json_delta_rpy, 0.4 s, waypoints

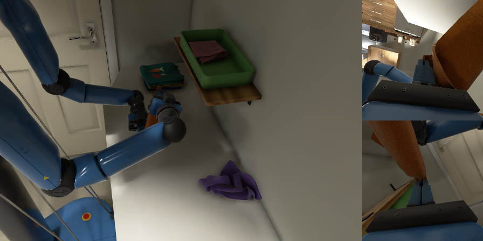R 471 63 1158, 5 97 -22, -92 13 38, 6. L 407 31 963, 0 -99 -14, 100 2 -10, 3. Base. Camera 304 -658 1759, 24 68 -70, 96 -27 7

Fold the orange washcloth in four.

{"right": {"position": {"x": -0.8, "y": 0.2, "z": 0.3}, "rotation": {"roll": 0.0, "pitch": 0.0, "yaw": 0.1}}, "left": {"position": {"x": 1.9, "y": -0.5, "z": 0.0}, "grip": 0.00}, "base": {"forward": -0.2, "left": -0.6, "turn_left": 0.0}}
